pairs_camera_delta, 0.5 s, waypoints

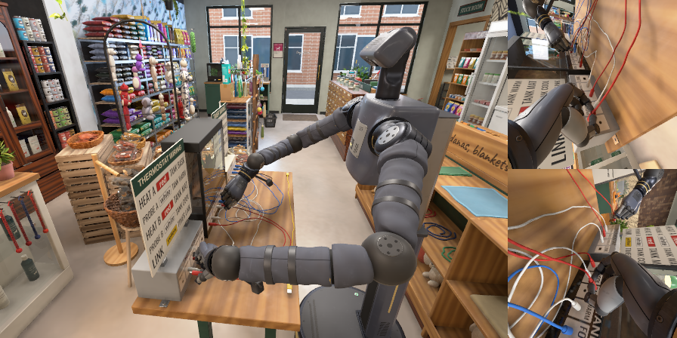R -117 152 1035, -64 67 39, -12 41 -90, 1, tips 19 35 107, 18 58 108, 6 45 63, -10 43 56, -22 42 51. L -155 296 714, -64 67 38, -11 41 -90, 1, tips 17 -35 106, 18 -57 108, 6 -45 63, -10 -43 56, -22 -42 51. Base. Camera 1526, 0 -91 -41

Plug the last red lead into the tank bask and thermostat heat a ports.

R: position x=+1 y=+0 z=+0 rotation rx=-0.1 ry=+0.1 rz=+0.0 grip=-1 thumb thumb_x=+0 thumb_y=+9 thumb_z=-6 index index_x=+2 index_y=-8 index_z=-5 middle middle_x=+0 middle_y=+0 middle_z=-1 ring ring_x=+0 ring_y=+0 ring_z=-1 little little_x=+0 little_y=+0 little_z=+0 | L: position x=-1 y=+1 z=+0 rotation rx=-0.5 ry=+0.0 rz=+0.0 grip=-1 thumb thumb_x=+1 thumb_y=-10 thumb_z=-5 index index_x=+2 index_y=+10 index_z=-6 middle middle_x=+0 middle_y=+0 middle_z=-1 ring ring_x=+0 ring_y=+0 ring_z=+0 little little_x=+0 little_y=+0 little_z=+0
